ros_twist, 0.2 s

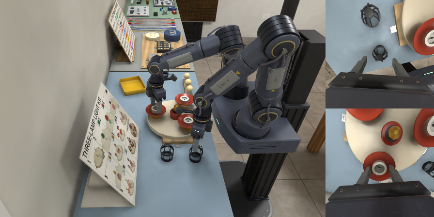R 466 -17 100, 0 0 -100, -41 91 0, 55. L 303 222 103, 0 0 -100, -38 -92 0, 74. Base. Camera 505 967 854, -6 -79 -61, -100 5 2

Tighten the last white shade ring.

right_twist: {linear: {x: 0.002, y: 0.002, z: -0.004}, angular: {x: 0.00, y: 0.01, z: 1.43}}
right_gripper: {position: 0.055}
left_twist: {linear: {x: 0.000, y: 0.000, z: 0.000}, angular: {x: 0.00, y: 0.00, z: 0.00}}
left_gripper: {position: 0.074}
cmd_vel: {linear: {x: 0.000, y: 0.000}, angular: {z: 0.00}}
